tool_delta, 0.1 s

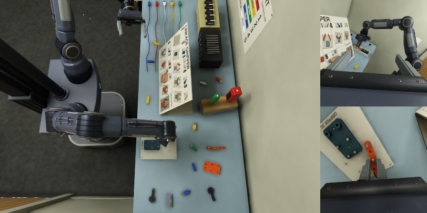R 26 1071 158, 0 100 0, 48 0 88, 13. L -138 832 628, 19 7 -98, -91 -37 -20, 110. Base. Camera 1917, -1 96 30, 100 1 0

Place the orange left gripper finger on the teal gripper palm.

R501501514500500498487 L500500500500500500500
